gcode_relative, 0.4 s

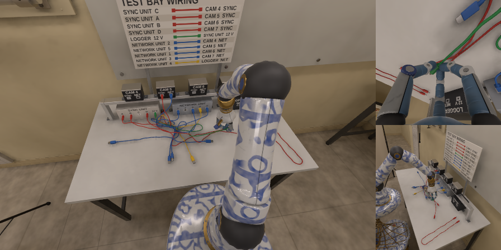R 507 -140 875, 1 -21 -98, 97 25 -4, 6, tips 0 -13 146, 8 7 144, -4 8 144. Base. Head -8 50. Camera 16 140 1524, 64 -9 -77, -14 -99 0

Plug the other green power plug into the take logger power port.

G91 G1 X26.4 Y-75.7 Z1.9 A-1.3 B-0.1 C13.4 S9.0
